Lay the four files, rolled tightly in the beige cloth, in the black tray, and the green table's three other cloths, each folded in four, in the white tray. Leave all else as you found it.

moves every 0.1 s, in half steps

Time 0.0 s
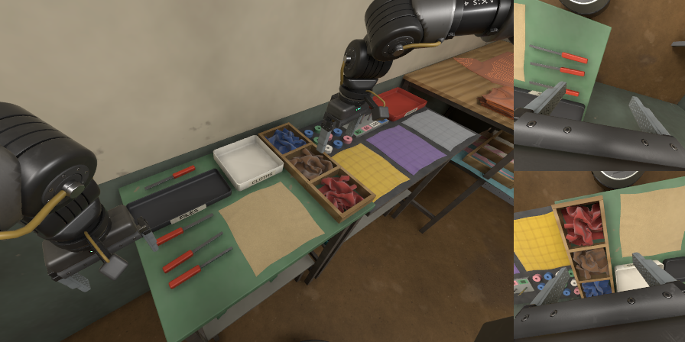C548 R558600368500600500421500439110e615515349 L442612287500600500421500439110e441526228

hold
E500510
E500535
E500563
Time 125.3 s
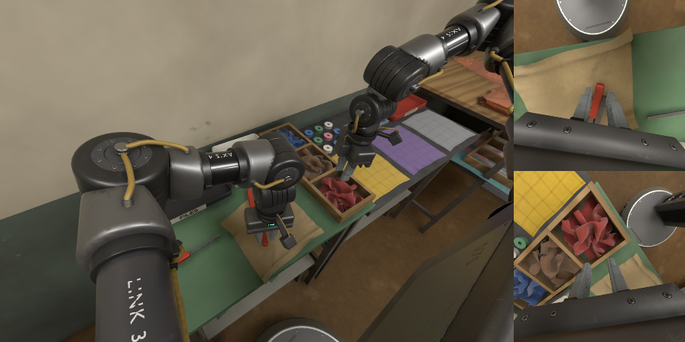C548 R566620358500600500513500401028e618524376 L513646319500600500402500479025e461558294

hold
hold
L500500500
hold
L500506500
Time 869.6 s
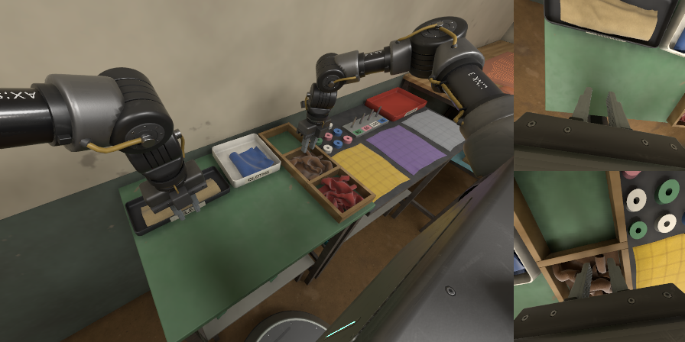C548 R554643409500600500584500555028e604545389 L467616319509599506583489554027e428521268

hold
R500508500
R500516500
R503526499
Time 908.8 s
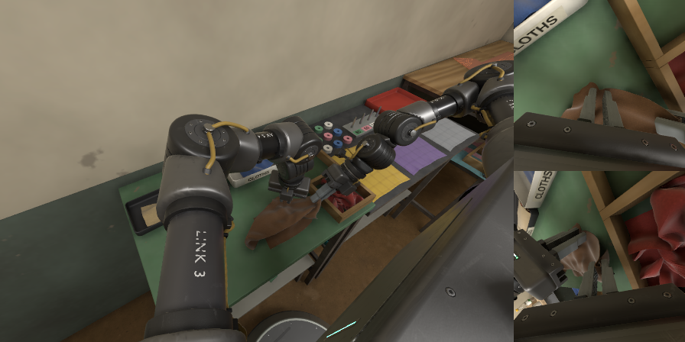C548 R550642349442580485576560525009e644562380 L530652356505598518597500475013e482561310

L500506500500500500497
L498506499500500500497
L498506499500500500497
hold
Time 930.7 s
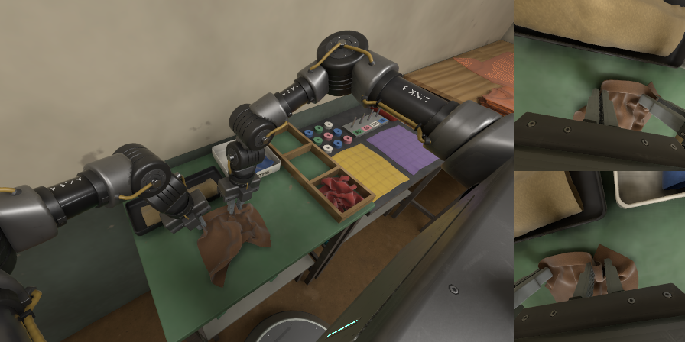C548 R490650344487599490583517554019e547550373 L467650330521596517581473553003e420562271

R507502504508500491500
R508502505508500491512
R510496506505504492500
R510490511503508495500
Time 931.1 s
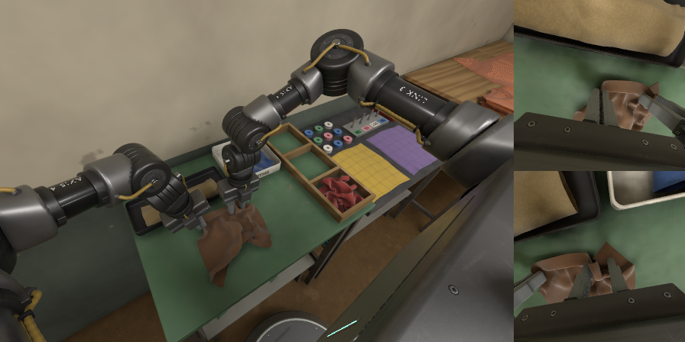C548 R491651345493600495584508554028e544549370 L467650330521596517581473553003e420562271

R510480514502514497500
R512472515499518497500e513478506
R512468515499520497500e514472504
R510470511498520499503
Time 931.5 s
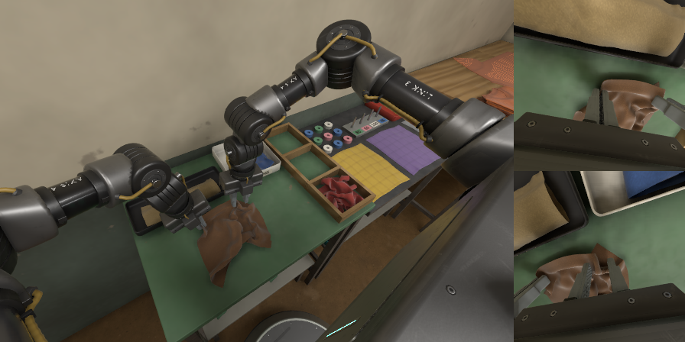C548 R494645348495600496590507543028e546544371 L467650330521596517581473553003e420562271

R505480508498514499500
hold
R500500500500500500500
hold
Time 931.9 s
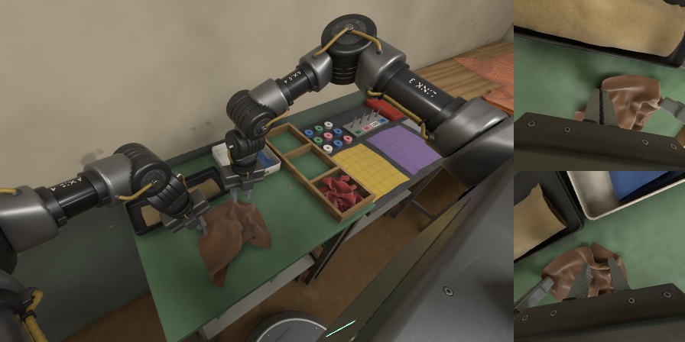C548 R494643349495600496592507538031e548543372 L467650330521596517581473553003e420562271

hold
R500500500500496500500
R502500501500492500497
R501502503500486500500
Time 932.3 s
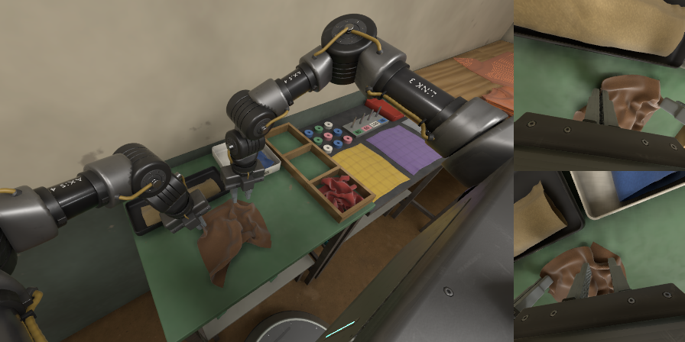C548 R494643350495600495591507541031e548543372 L467650330521596517581473553003e420562271

R500502504503480499500
R500502507503472499500
R499502509502468501500
R499504509500466500500
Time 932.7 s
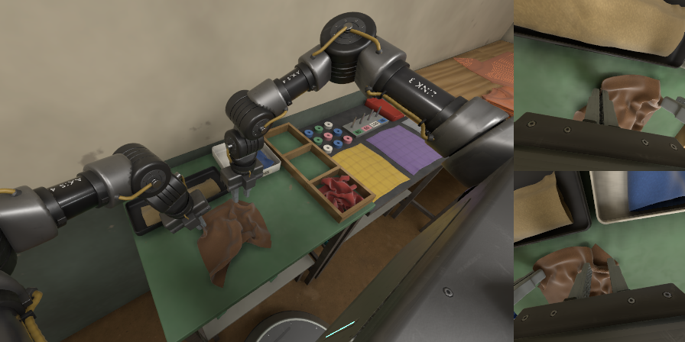C548 R494644351496600496580506559028e547542371 L467650330521596517581473553003e420562271

R501506510501464498497
R501506510503462499500
R499506509502460501500
R499506509502460501500
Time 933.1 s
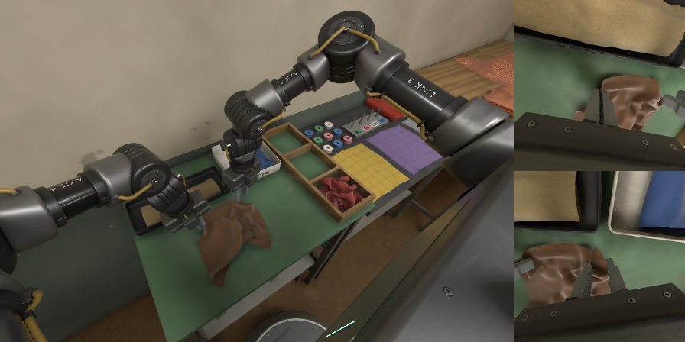C548 R494645353497600496560505580025e546541371 L467650330521596517581473553003e420562271

R499508509500462500500
R500508507500468500500
R501508506500472500496
R500508504502478501500
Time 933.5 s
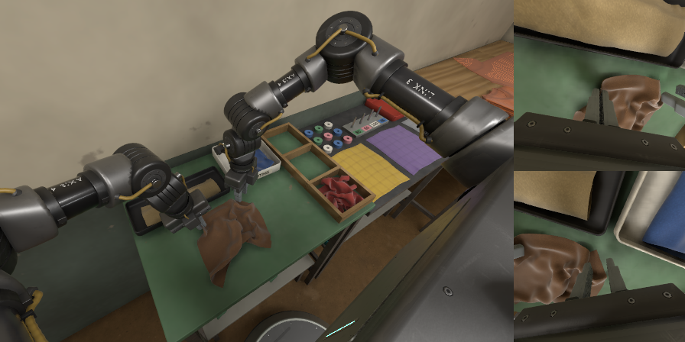C548 R494647355498600496540505591024e545541370 L467650330521596517581473553003e420562271

R499508502502482501500
R500514500500488500500
R500520500500490500500
R500520500500492500500e498522503
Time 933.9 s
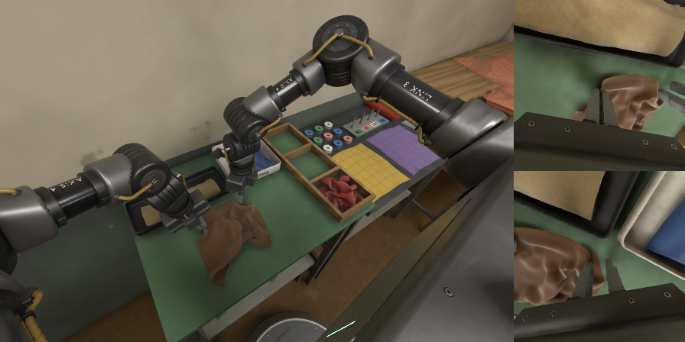C548 R494650355499600496532504595021e544543369 L467650330521596517581473553003e420562271

R501518498e500524504
R499510494e497514501
R498506489e493506496
R496500491e497502498
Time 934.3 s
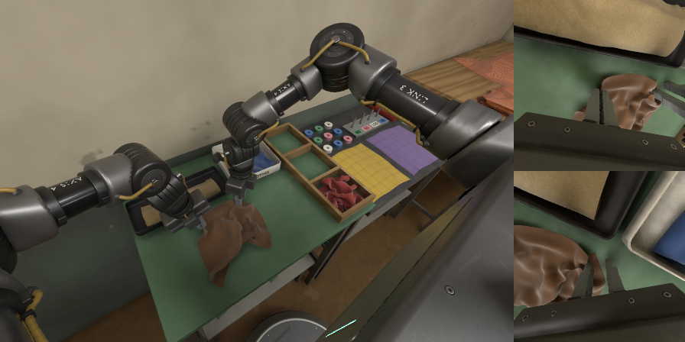C548 R493652353499600496531504595021e543546370 L467650330521596517581473553003e420562271

hold
hold
hold
hold
hold
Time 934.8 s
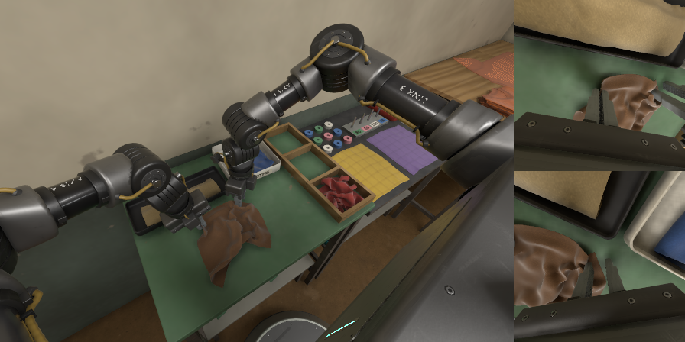C548 R493652353499600496531504595021e543547370 L467650330521596517581473553003e420562271

hold
R500502500
R500504500
R500506500
R501506498
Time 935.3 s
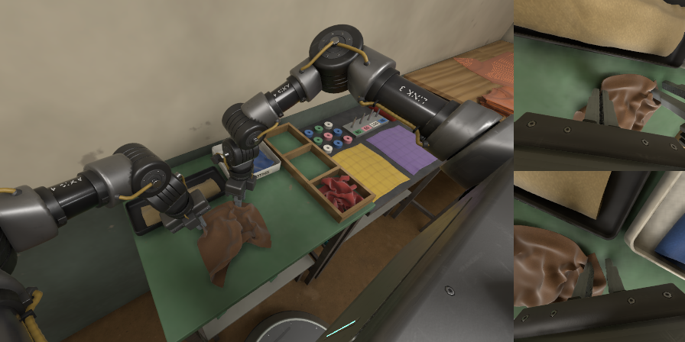C548 R493653353498600496531504595021e543547370 L467650330521596517581473553003e420562271

R501506498
hold
hold
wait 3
R505506503501502498500
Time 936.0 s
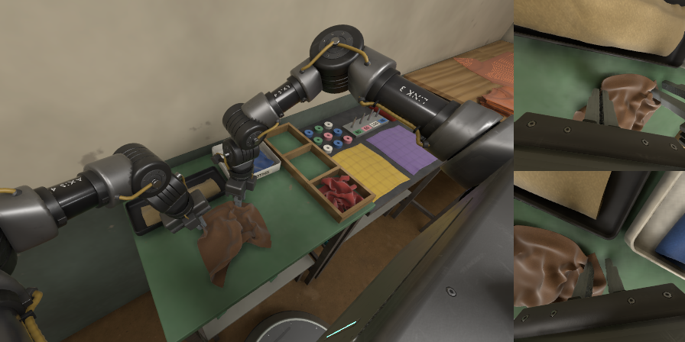C548 R493653353498600496531505595021e543547370 L467650330521596517581473553003e420562271

R510506506501506498500
R519506512501512498500
R524506518499514497500
R528506520499516497500
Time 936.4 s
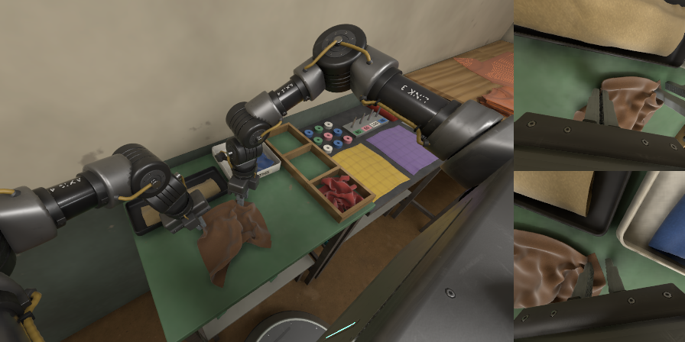C548 R496653355498600496537505593022e546547372 L467650330521596517581473553003e420562271

R524506518501516498500
R519506515501512498500
R514504511500508500510
R508496505
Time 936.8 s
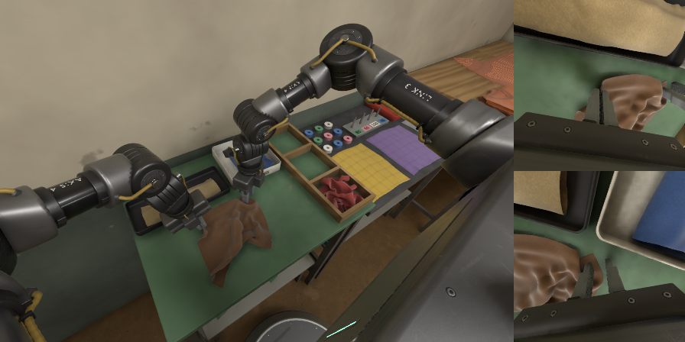C548 R500653358498600496545505589021e550547374 L467650330521596517581473553003e420562271

R504490500497502501500
hold
R500496500
hold
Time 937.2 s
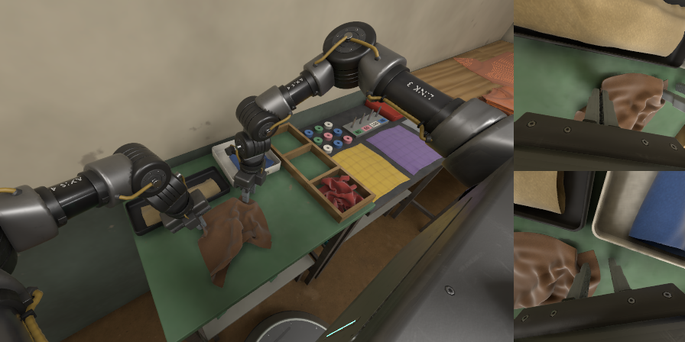C548 R500651358497600494546506589032e551547375 L467650330521596517581473553003e420562271

hold
hold
R494502501500496500500
R489502502500492500500
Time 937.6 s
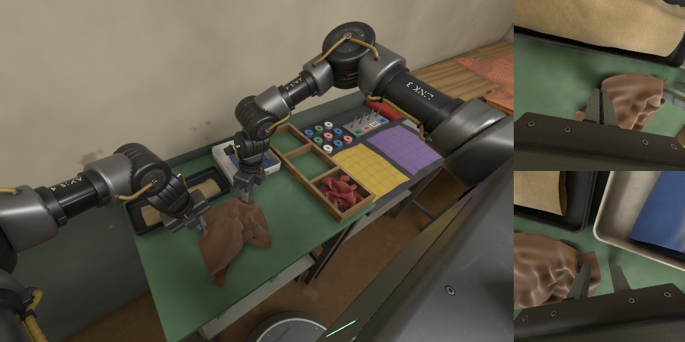C548 R499652358498600494544506589032e551547375 L467650330521596517581473553003e420562271

R484502499500490500500
R482502498502492501500
R489502495
R495502492500498500500
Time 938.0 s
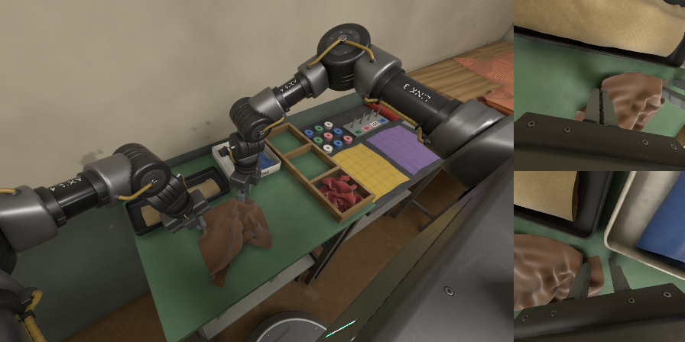C548 R496652358498600495540506591032e548547373 L467650330521596517581473553003e420562271

hold
hold
R500500500
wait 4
R500502500
R500504500
R500506500
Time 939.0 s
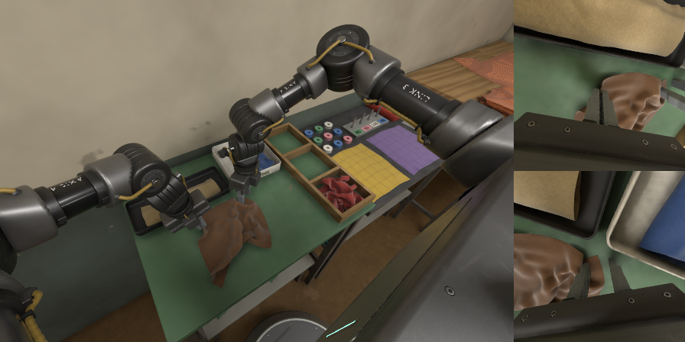C548 R496653357498600495540506592032e548548373 L467650330521596517581473553003e420562271

R500506500
hold
hold
R500506500
hold
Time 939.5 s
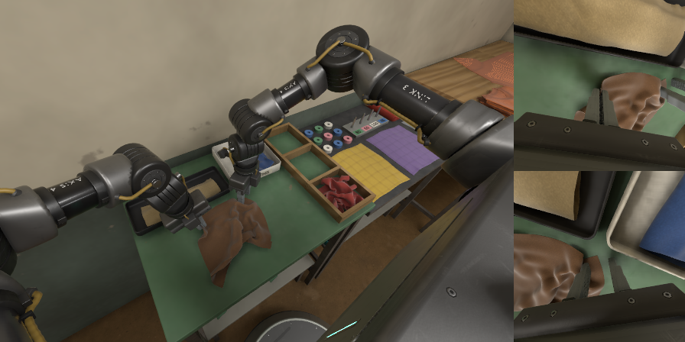C548 R496653357498600495540505592032e547548373 L467650330521596517581473553003e420562271

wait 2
R499506497500500500497
hold
R499506494498500499493
hold
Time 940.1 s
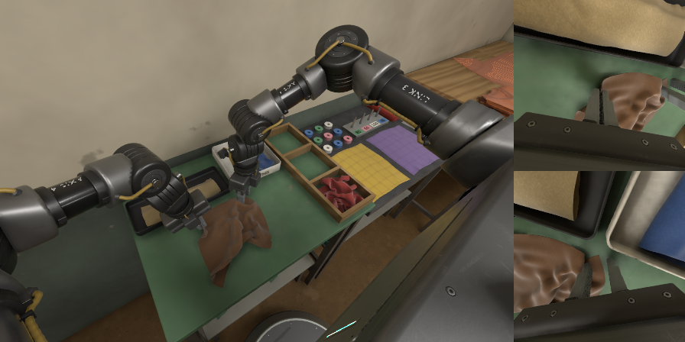C548 R496653358498600496540504592026e547548372 L467650330521596517581473553003e420562271

R496506491497500501496
hold
R496506491497500501496
R496504491
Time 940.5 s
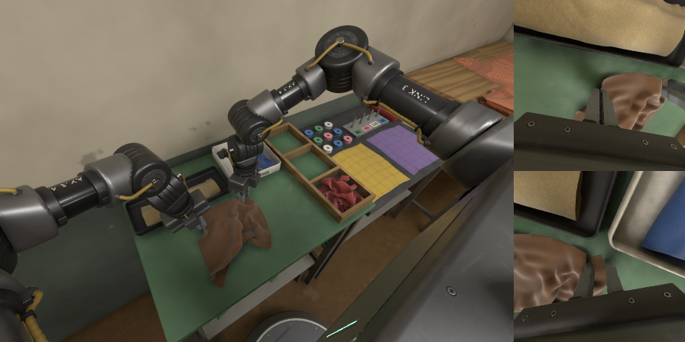C548 R496653357498600495540505591019e547548372 L467650330521596517581473553003e420562271

R498506492500498500496
R498506492
R499506494500500500496
R499506494
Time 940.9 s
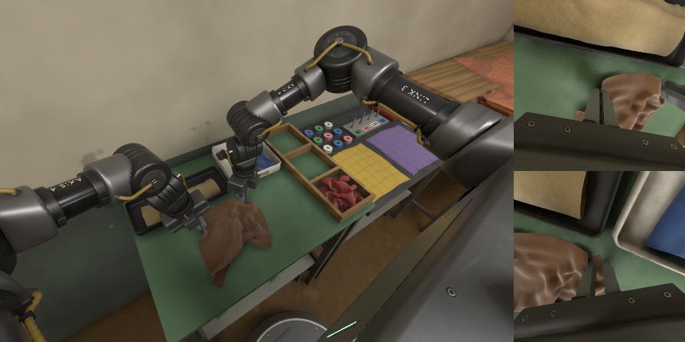C548 R495653356498600496540505592013e546548372 L467650330521596517581473553003e420562271

R499506494498500499496
hold
R499506494500500500494
R499506494500500500494
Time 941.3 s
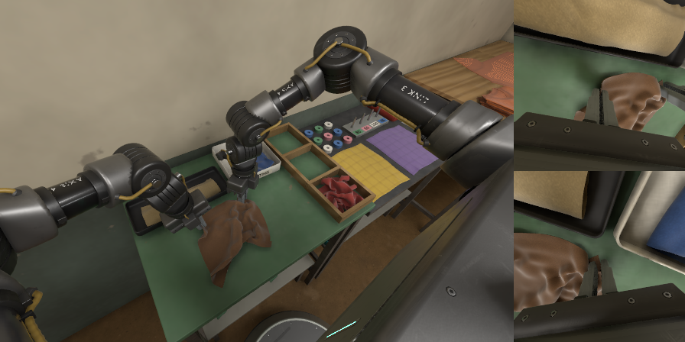C548 R495653355498600495540505591007e546548372 L467650330521596517581473553003e420562271

R499506494
R499506494
R499506494
hold
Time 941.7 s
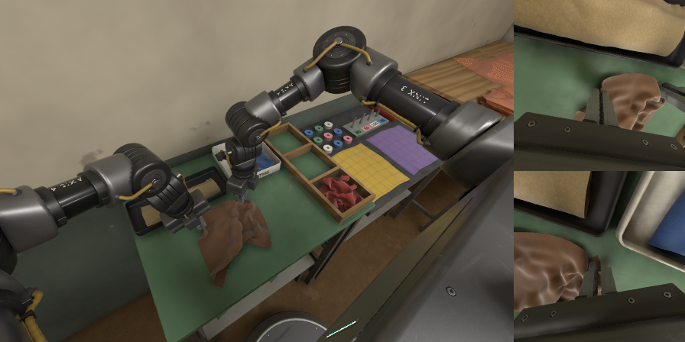C548 R495652354498600495540505591007e545548371 L467650330521596517581473553003e420562271

hold
hold
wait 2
R501498498
R501496498499502502500
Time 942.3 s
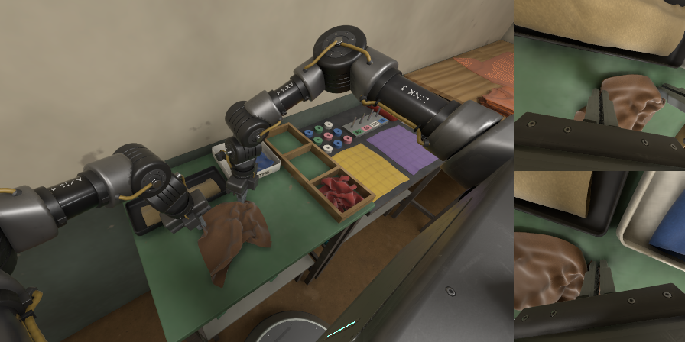C548 R495652354498600495540505591002e545548371 L467650330521596517581473553003e420562271

R501494498499504502500
R502486497499506502500
R504476498500510504500
R507472500500516504500
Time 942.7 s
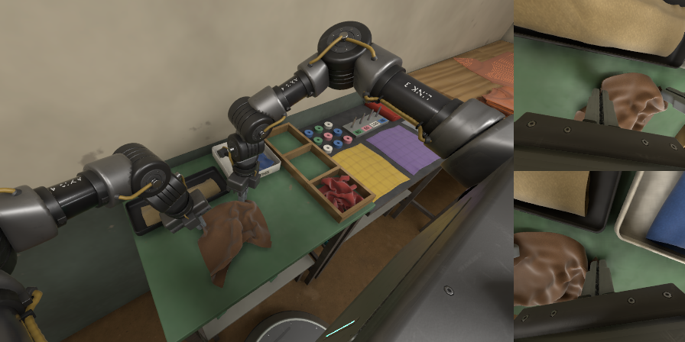C548 R495649354495600495546507589002e548546373 L467650330521596517581473553003e420562271

R508474503498518503500
R508480503498514503500
R506490502498508503500
hold
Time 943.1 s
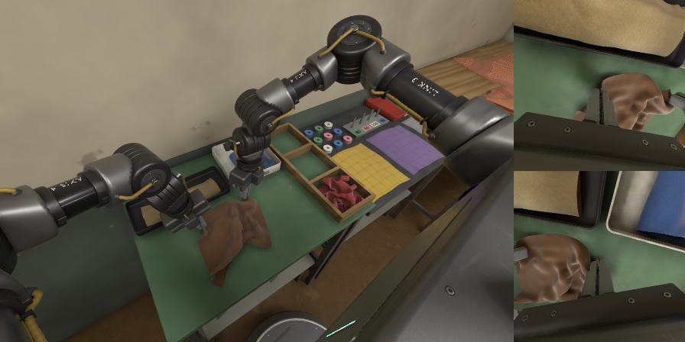C548 R497645354492600494553509584002e552544375 L467650330521596517581473553003e420562271

hold
hold
hold
R501496498500504500500 L499492502
R503492499499508502500 L499484502496500502500
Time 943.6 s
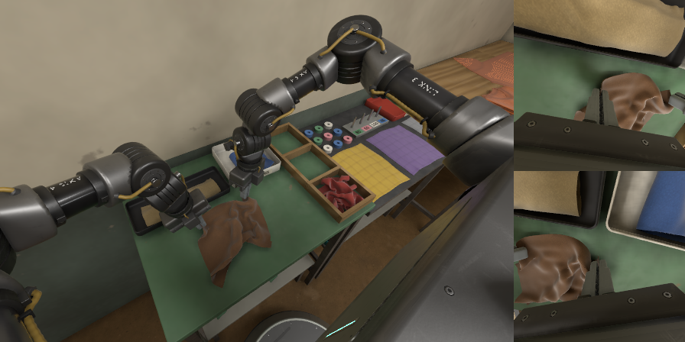C548 R497645354492600494555509583002e552544375 L467649330521596516581473553003e420562271

R504486498498512503500 L496472502495500504500
R505482496495514504500 L498462503494500506500
R507478497495516504500 L498456503494500506500
R504472500498518503500 L496452502495500504500
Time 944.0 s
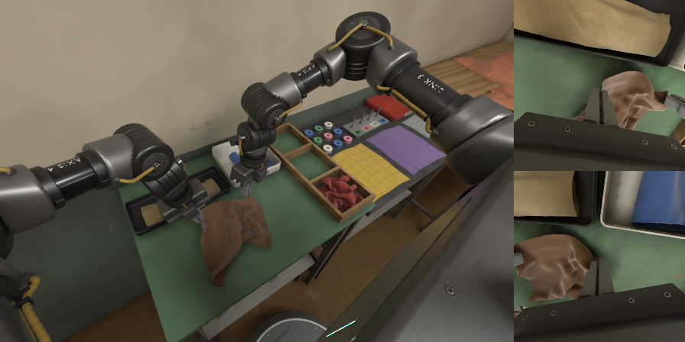C548 R498641354489599492563513577002e556543377 L466641331517598513582478554003e422555273

R503458502500520504500 L493446503498500506500
R503446502503520507500 L493442500504498509500
R503436502504520509500 L493436500508498510500
R504428505505522510500e529448499 L493430500508498510500
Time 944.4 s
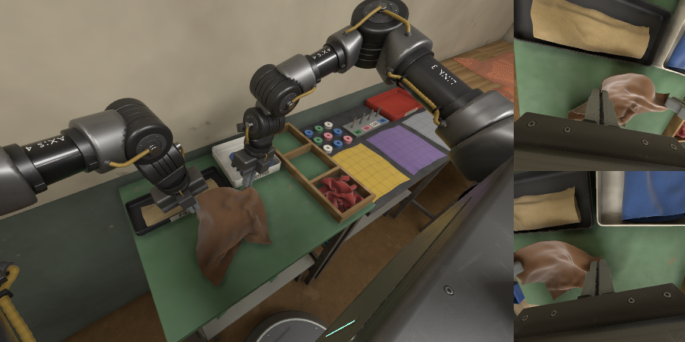C548 R498629354482598496573516567002e561536379 L465628331512598516582481554003e422547273

R502426504506518509500 L492430502508498510500
R502426504508514510500 L493430503508500510500
R500426504508512510500 L492428505509500508500e505442484
R495422508509510508500 L492422509511498509500e511430483
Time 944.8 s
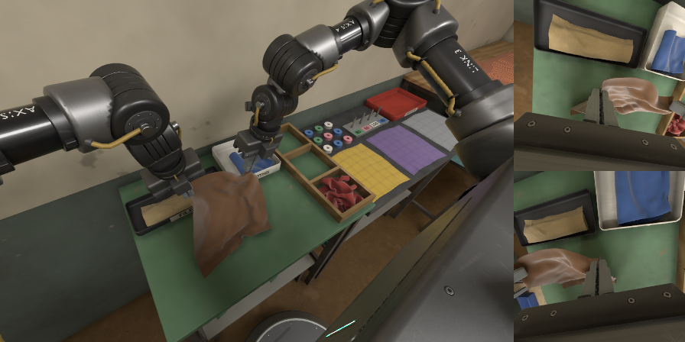C548 R499615355476597503578517560002e567525377 L463615332506597522583483553003e423535270

R494418510509508508500 L491418511511498509500e516420479
R494420510509506508500 L492420509511498509500e514432478
R492424512509506508500 L491422511511498509500e511446479
R491432513509506508500 L492432509509500508500e509456482
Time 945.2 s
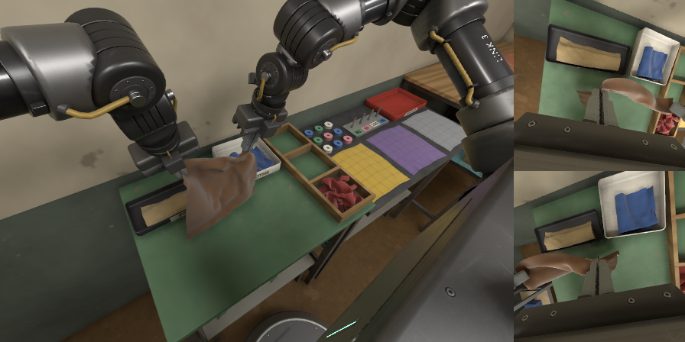C548 R497596358470595512580518557002e571514373 L461596334498595531584484553003e426521266

R492450512506504506500 L493450507507500504500
R496466507504502505500 L494468506505500503500
R498484503 L497486505
L499494502
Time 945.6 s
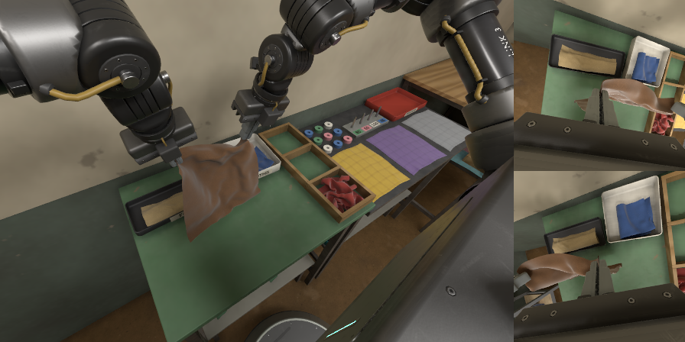C548 R496590359467593515581519556002e573510372 L460590335497594534584484552003e427517264

hold
hold
hold
hold
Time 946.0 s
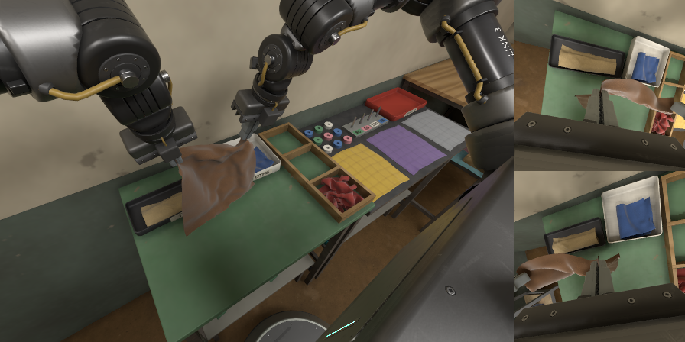C548 R496590359467593515580519556002e573510372 L460590335497594534584484552003e427516264

hold
hold
hold
hold
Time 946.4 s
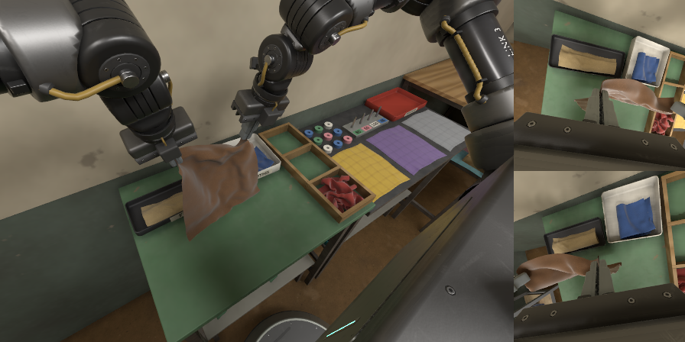C548 R496590359467593515580519556002e573510372 L460590335497594534584484552003e427516264

hold
hold
hold
hold
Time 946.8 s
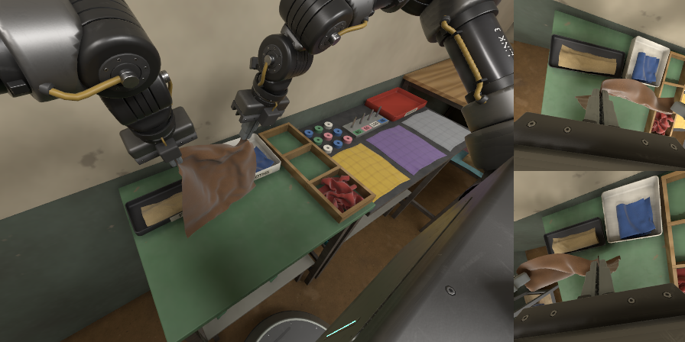C548 R496590359467593515580519556002e573510372 L460590335497594534584484552003e427516264

hold
hold
hold
hold
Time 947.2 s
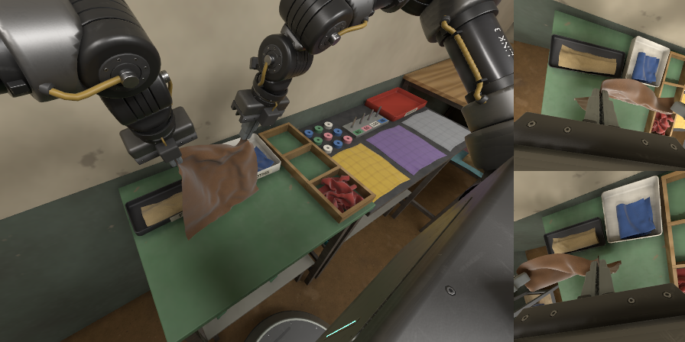C548 R496590359467593515580519556002e573510372 L460590335497594534584484552003e427516264

hold
hold
hold
hold
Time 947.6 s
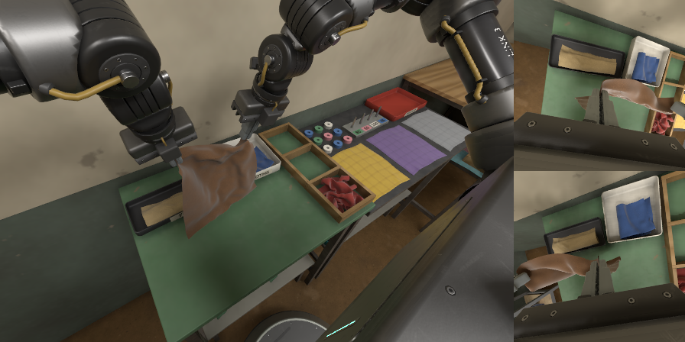C548 R496590359467593515580519556002e573510372 L460590335497594534584484552003e427516264

hold
hold
hold
hold
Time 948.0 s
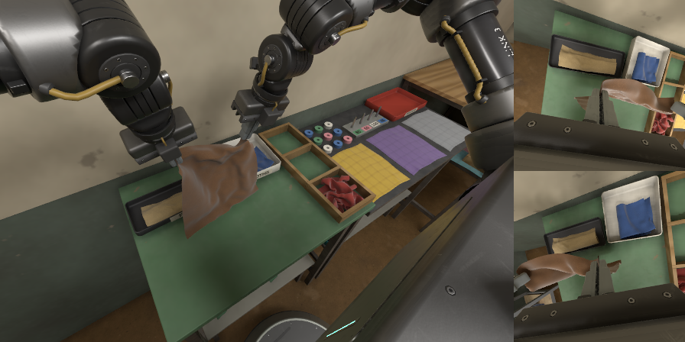C548 R496590359467593515580519556002e573510372 L460590335497594534584484552003e427516264

hold
hold
hold
hold
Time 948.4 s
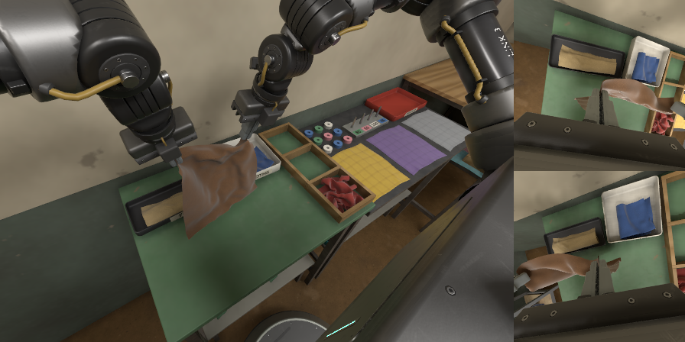C548 R496590359467593515580519556002e573510372 L460590335497594534584484552003e427516264

hold
hold
R498502503503500499500 L498504503502504504500
R497506508504500500500 L494508506502508508500
R497512512505500503500 L490514508502516511500
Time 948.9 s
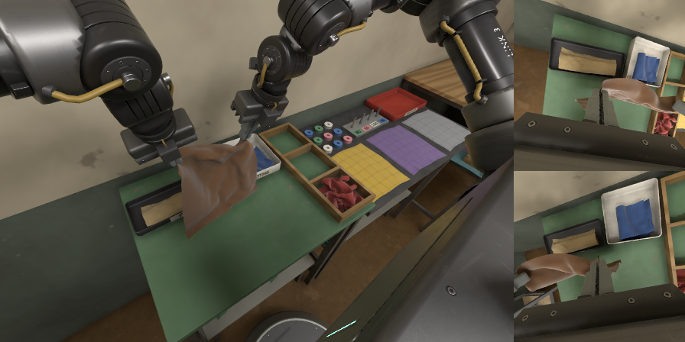C548 R496591360467593517580518557002e573510372 L460591336495594535586486549003e427517264

R496516517507500504500 L488518511504522517500
R494518520510502504500 L486522515504526519500
R494518520511502505500 L486524515505528522500
R493518519510502504500 L484524514503526521500
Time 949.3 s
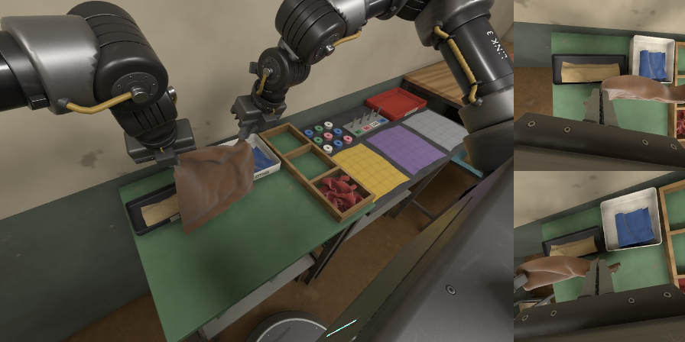C548 R495594364465591523580517557002e572512373 L457595339489592539594497533003e427519266

R494518517508500505500 L487522513504524519500
R496514514507500504500 L491514511502518515500
R498508511 L493510507501512510500
R500502504502500501500 L498504503501506506500
